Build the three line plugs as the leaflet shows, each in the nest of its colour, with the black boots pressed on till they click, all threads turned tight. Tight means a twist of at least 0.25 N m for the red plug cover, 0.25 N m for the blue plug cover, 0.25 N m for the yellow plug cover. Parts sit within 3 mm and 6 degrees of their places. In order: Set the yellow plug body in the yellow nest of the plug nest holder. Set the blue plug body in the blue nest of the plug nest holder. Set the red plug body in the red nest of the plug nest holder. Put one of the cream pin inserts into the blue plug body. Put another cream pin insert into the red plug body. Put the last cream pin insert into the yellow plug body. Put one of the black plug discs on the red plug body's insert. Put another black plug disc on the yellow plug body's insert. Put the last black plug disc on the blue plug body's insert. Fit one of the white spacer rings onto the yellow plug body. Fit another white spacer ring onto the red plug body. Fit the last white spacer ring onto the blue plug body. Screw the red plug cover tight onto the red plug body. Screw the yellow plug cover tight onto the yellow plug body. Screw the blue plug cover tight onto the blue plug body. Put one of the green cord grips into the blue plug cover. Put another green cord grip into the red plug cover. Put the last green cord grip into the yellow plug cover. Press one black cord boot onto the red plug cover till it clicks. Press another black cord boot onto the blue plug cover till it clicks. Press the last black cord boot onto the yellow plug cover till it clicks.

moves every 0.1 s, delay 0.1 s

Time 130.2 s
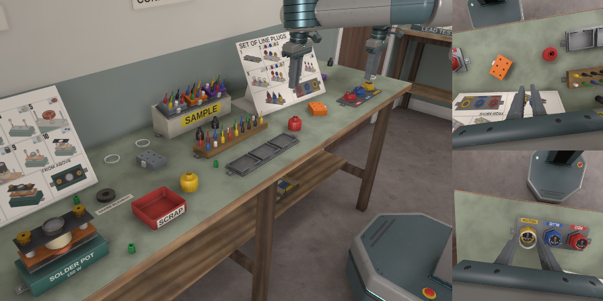C531 R664643655500600500430500429049e728536695 L567631593500600500430500428016e553545511

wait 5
R501504500
R501509501
R501515501e494507499
R500518500
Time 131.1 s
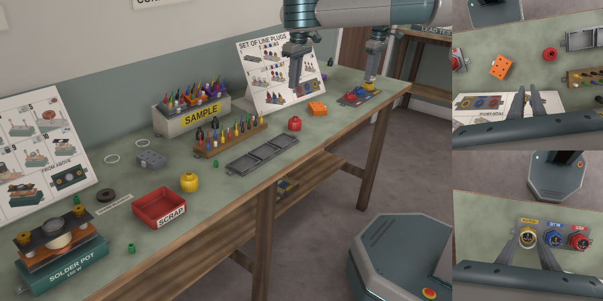C531 R664645655500600500430500429049e728537695 L567631593500600500430500428016e553545511

R500519499
R501517499
R501515499
R501512499
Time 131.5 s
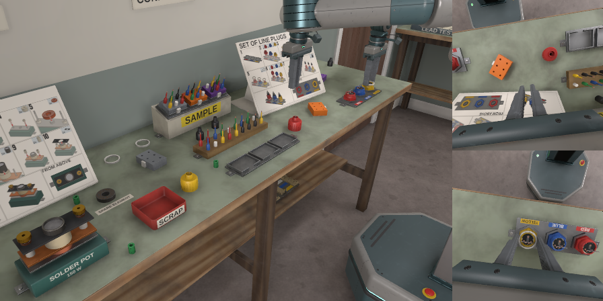C531 R664651655500600500430500429049e726540695 L567631593500600500430500428016e553545511

R501508499
hold
hold
hold
